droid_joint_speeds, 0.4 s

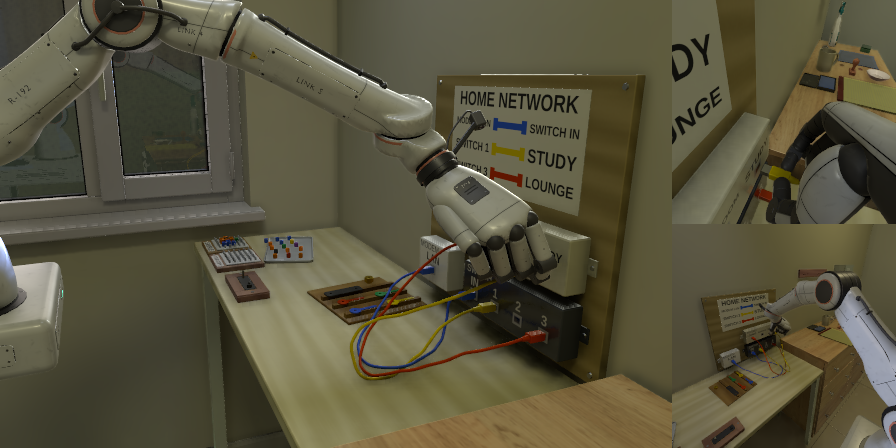R joints 15 44 74 -63 45 108, 828 -309 170, 47 -1 -88, -3 -100 -1, 1, tips 26 51 154, 26 82 156, 9 64 88, -14 61 79, -31 60 71. Torso joints 529. Base. Camera 261 -917 462, 38 89 -26, 92 -40 0

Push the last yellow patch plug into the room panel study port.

[-0.01, 0.03, -0.05, 0.02, 0.02, -0.03, 1.00, 0.000, 0.000, 0.000, 0.000, 0.000, 0.000, 0.000, 0.000, 0.000, 0.000, 0.000, 0.000, 0.000, 0.000, 0.000, 0.000, 0.000, 0.000, 0.000]
